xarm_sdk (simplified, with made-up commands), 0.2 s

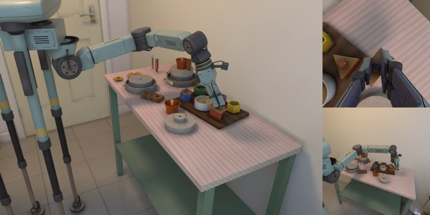R 832 -263 145, 40 -17 -90, -39 -92 1, 14. Base. Camera 475 -1202 650, 12 87 -48, 99 -14 0
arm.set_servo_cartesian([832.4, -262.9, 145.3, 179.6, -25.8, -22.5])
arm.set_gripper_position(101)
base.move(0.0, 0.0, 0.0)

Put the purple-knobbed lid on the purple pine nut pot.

arm.set_servo_cartesian([853.1, -208.4, 145.3, 179.7, -26.0, -22.1])
arm.set_gripper_position(34)
base.move(0.0, -0.2, 0.0)
